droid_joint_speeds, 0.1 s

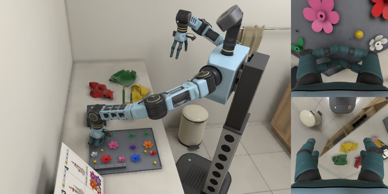R joints 99 24 -63 110 109 -115 2, 345 -51 1189, 0 0 -100, 0 100 0, 112, tips 19 -66 131, 19 66 131, -19 66 131, -19 -66 131. L joints 67 64 -86 51 -87 70 79, 475 569 841, 0 0 -100, -5 100 0, 0, tips 19 5 109, 19 -6 109, -19 -6 108, -19 6 108. Torso joints 732. Base. Camera -180 1256 1855, 40 -70 -59, -85 -53 6

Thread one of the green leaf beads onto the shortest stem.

[0.00, 0.00, 0.00, -0.01, 0.00, 0.00, -0.01, 0.00, 0.000, 0.000, 0.000, 0.000, 0.000, 0.000, 0.000, 0.000, 0.000, 0.000, 0.000, 0.000, 0.15, -0.11, 0.02, 0.00, -0.09, 0.15, 0.13, 1.00, 0.000, 0.031, 0.011, 0.000, -0.035, 0.007, 0.000, -0.036, 0.012, 0.000, 0.038, 0.012, 0.000, 0.000, 0.000, 0.00]
